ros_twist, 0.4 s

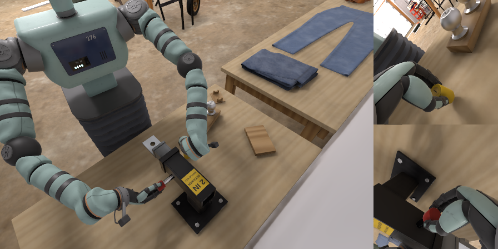R 561 -10 130, 4 100 -2, -10 -1 -100, 19, tips 13 23 104, 18 54 105, 3 54 105. L 460 163 53, 0 0 -100, 100 -8 0, 21, tips 13 -21 104, 17 -54 105, 3 -55 105. Base. Camera 844 -60 765, -55 33 -77, 56 83 -4

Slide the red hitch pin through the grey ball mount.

right_twist: {linear: {x: -0.007, y: 0.052, z: 0.002}, angular: {x: -0.02, y: 0.00, z: 0.00}}
right_gripper: {position: 0.004}
right_thumb: {thumb_x: 0.000, thumb_y: 0.000, thumb_z: 0.000}
right_index: {index_x: 0.000, index_y: 0.000, index_z: 0.000}
right_middle: {middle_x: 0.000, middle_y: 0.000, middle_z: 0.000}
left_twist: {linear: {x: 0.000, y: 0.000, z: 0.000}, angular: {x: 0.00, y: 0.00, z: 0.00}}
left_gripper: {position: 0.006}
left_thumb: {thumb_x: 0.000, thumb_y: 0.000, thumb_z: 0.000}
left_index: {index_x: 0.000, index_y: 0.000, index_z: 0.000}
left_middle: {middle_x: 0.000, middle_y: 0.000, middle_z: 0.000}
cmd_vel: {linear: {x: 0.000, y: 0.000}, angular: {z: 0.000}}
